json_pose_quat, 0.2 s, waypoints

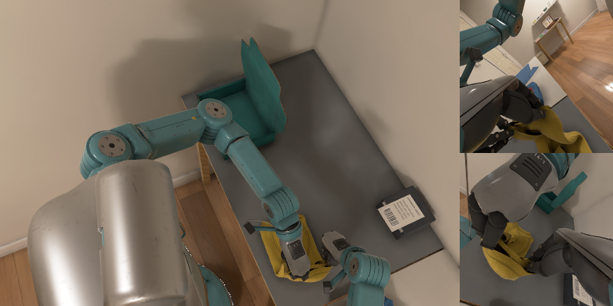R 476 -97 152, -3 -14 -99, 17 98 -14, 0, tips 14 38 125, 21 49 125, 6 50 126. L 373 -92 153, 1 -15 -99, -6 99 -15, 0, tips 15 -38 125, 20 -52 126, 4 -48 125. Base. Camera 149 -199 1254, 17 40 -90, 92 -40 0
{"right": {"position": [0.476, -0.097, 0.152], "rotation": [0.008, -0.085, -0.994, 0.072], "gripper": 0.000, "thumb": [0.014, 0.038, 0.125], "index": [0.021, 0.049, 0.125], "middle": [0.006, 0.050, 0.126]}, "left": {"position": [0.373, -0.092, 0.153], "rotation": [0.002, -0.030, 0.997, -0.073], "gripper": 0.000, "thumb": [0.015, -0.038, 0.125], "index": [0.020, -0.052, 0.126], "middle": [0.004, -0.048, 0.125]}, "base": [0.000, 0.000, 0.000]}

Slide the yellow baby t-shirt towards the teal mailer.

{"right": {"position": [0.477, -0.077, 0.148], "rotation": [0.009, -0.089, -0.992, 0.086], "thumb": [0.019, 0.072, 0.108], "index": [0.018, 0.027, 0.114], "middle": [0.005, 0.037, 0.119]}, "left": {"position": [0.374, -0.072, 0.150], "rotation": [0.000, -0.024, 0.996, -0.087], "thumb": [0.019, -0.072, 0.108], "index": [0.019, -0.030, 0.115], "middle": [0.005, -0.039, 0.120]}}
